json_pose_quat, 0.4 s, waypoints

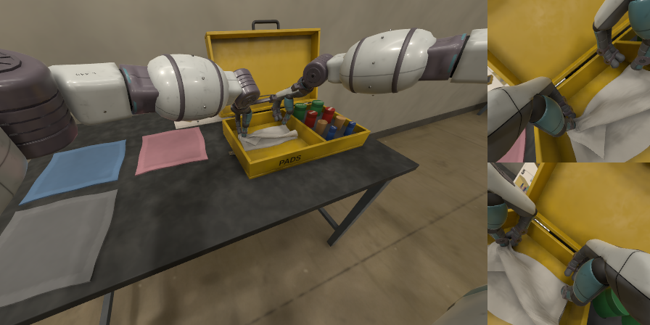R 845 -456 66, 0 1 -100, 99 16 0, 23, tips 22 38 152, 30 81 154, 6 81 154. L 847 -267 41, 0 -1 -100, -98 18 0, 0, tips 23 -47 154, 31 -66 156, 6 -66 151. Base. Head -22 42. Camera 256 -31 433, 69 -28 -67, -37 -93 0
{"right": {"position": [0.845, -0.456, 0.066], "rotation": [0.003, -0.648, -0.761, -0.002], "gripper": 0.023, "thumb": [0.022, 0.038, 0.152], "index": [0.030, 0.081, 0.154], "middle": [0.006, 0.081, 0.154]}, "left": {"position": [0.847, -0.267, 0.041], "rotation": [0.002, 0.639, -0.769, 0.003], "gripper": 0.000, "thumb": [0.023, -0.047, 0.154], "index": [0.031, -0.066, 0.156], "middle": [0.006, -0.066, 0.151]}, "base": [0.000, 0.000, 0.000], "head": [-0.384, 0.734]}

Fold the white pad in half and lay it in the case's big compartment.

{"right": {"position": [0.845, -0.456, 0.053], "rotation": [0.001, -0.652, -0.758, -0.005], "gripper": 0.028, "thumb": [0.022, 0.034, 0.153], "index": [0.030, 0.082, 0.154], "middle": [0.006, 0.083, 0.154]}, "left": {"rotation": [-0.003, 0.639, -0.769, 0.002], "thumb": [0.026, -0.083, 0.137], "index": [0.028, -0.038, 0.143], "middle": [0.007, -0.063, 0.150]}, "head": [-0.382, 0.734]}
